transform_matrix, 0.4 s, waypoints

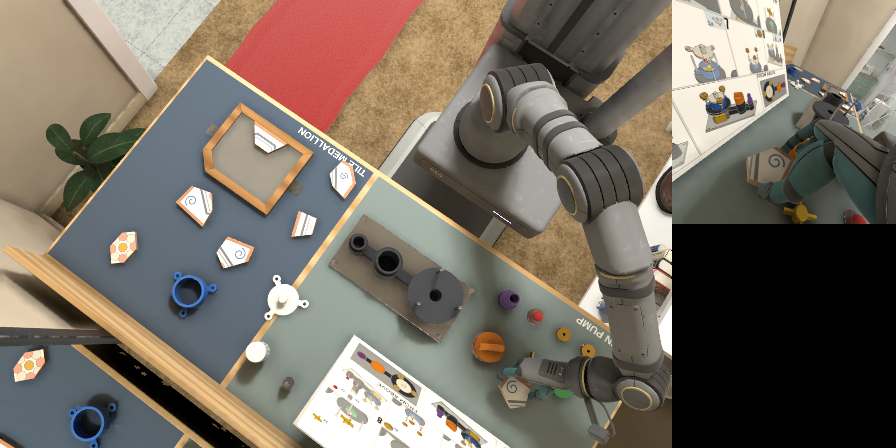R 440 287 49, 39 3 -92, 8 -100 0, 31, tips 12 8 104, 13 66 105, 5 38 53. Base. Camera 556 -14 1075, -16 -12 -98, -58 81 0
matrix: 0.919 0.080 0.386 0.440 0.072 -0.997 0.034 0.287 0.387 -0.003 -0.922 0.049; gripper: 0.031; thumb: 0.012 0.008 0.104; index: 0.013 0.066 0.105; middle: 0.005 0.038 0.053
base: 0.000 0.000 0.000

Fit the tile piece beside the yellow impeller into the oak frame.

matrix: 0.918 -0.015 0.396 0.491 -0.013 -1.000 -0.008 0.192 0.396 0.002 -0.918 0.071; gripper: 0.016; thumb: 0.013 0.020 0.104; index: 0.014 0.055 0.104
